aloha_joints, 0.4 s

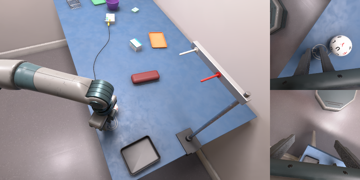R joints 107 48 -86 124 -71 98 -103, 473 -223 219, 0 0 -100, 0 100 0, 128. L joints 89 1 -95 56 92 -85 -10, 723 -39 26, 0 1 -100, 91 43 0, 27. Torso joints 635. Camera 613 -263 689, 42 34 -84, 72 -69 7
[1.547, 0.020, -1.661, 0.974, 1.599, -1.486, -0.178, 0.21, 1.875, 0.846, -1.499, 2.162, -1.235, 1.703, -1.794, 1.00, 0.635]

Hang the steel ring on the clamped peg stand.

[1.529, 0.021, -1.665, 0.975, 1.587, -1.472, -0.177, 0.21, 1.875, 0.846, -1.499, 2.162, -1.235, 1.703, -1.794, 1.00, 0.635]
